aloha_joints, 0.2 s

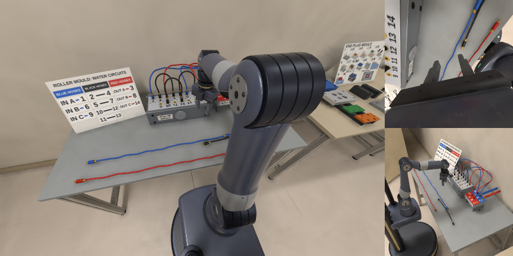R joints 2 19 81 3 82 47, 466 -3 998, -5 6 -100, -76 -65 0, 46. Torso joints 404. Base. Head -11 50. Camera 16 138 1425, 62 -13 -77, -20 -98 0
[0.041, 0.338, 1.420, 0.059, 1.438, 0.819, 0.42, 0.404, 0.000, 0.000, 0.000, -0.200, 0.881]

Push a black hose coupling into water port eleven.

[0.140, 0.358, 1.451, 0.148, 1.466, 0.816, 0.42, 0.404, 0.000, 0.000, 0.000, -0.199, 0.881]
